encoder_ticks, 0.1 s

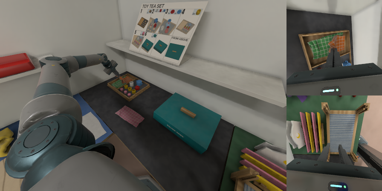R joints 100 79 -86 135 -78 97 -21, 393 -387 982, 0 3 -100, -98 21 0, 37. L joints 96 77 -111 63 -73 47 67, 643 778 872, 52 3 -85, 85 -7 52, 3. Torso joints 647. Base. Head 38 42. Camera 119 52 1379, 58 46 -67, 62 -79 0
3185,2951,1074,3583,1160,3153,1809,37,3140,2924,788,2762,1213,2578,2813,3,647,0,0,2048,2480,2527

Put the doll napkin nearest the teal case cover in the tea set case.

3185,2951,1074,3583,1160,3153,1808,37,3137,2892,765,2733,1175,2647,2841,5,647,0,0,2048,2479,2527
